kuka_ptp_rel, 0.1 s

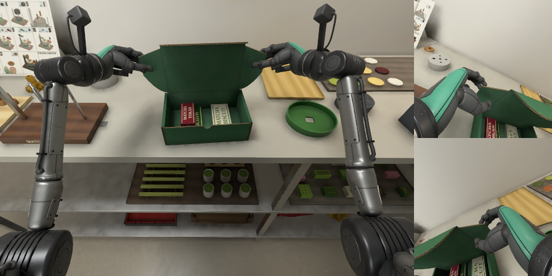R joints 38 13 -3 94 39 -59 53, 672 -147 1031, 36 82 -44, 91 -41 -1, 36, tips 15 22 124, 24 72 125, 6 73 125, -10 40 66, -21 39 59. L joints 34 13 0 101 32 -62 57, 653 171 1031, 43 -77 -47, -87 -49 0, 36, tips 15 -21 124, 24 -72 125, 6 -72 125, -10 -40 66, -21 -39 60. Torso joints 252. Base. Head 0 41. Camera 133 0 1303, 67 0 -74, 0 -100 0

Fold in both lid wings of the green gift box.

R: GRIP(27.8)
R: SET_thumb({thumb_x 0.0, thumb_y 1.0, thumb_z 0.0})
R: SET_index({index_x 0.0, index_y -1.0, index_z 0.0})
R: SET_middle({middle_x 0.0, middle_y -1.3, middle_z 0.0})
L: GRIP(27.6)
L: SET_thumb({thumb_x 0.0, thumb_y -1.0, thumb_z 0.0})
L: SET_index({index_x 0.0, index_y 1.0, index_z 0.0})
L: SET_middle({middle_x 0.0, middle_y 1.3, middle_z 0.0})
